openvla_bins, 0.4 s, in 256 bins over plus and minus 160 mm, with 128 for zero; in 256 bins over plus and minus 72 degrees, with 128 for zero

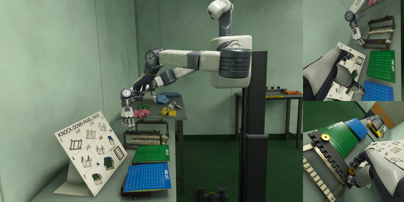R -127 171 1356, 4 99 16, 16 15 -98, 26, tips 15 26 124, 24 68 125, 7 66 126, -10 40 66, -22 39 59. L -20 -5 1036, 4 98 17, 57 11 -81, 96, tips 15 12 123, 21 -106 124, 4 -106 125, -13 -107 122, -28 -104 102. Base. Camera 1336, -5 -99 -16

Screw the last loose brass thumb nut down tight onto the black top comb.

127 128 129 130 159 133 14 129 140 125 127 122 126 127 122 125 128 128 127 128 128 128 128 128 128 128 128 128 255 128 128 128 128 128 128 128 128 128 128 128 128 128 128 128 128 128 128
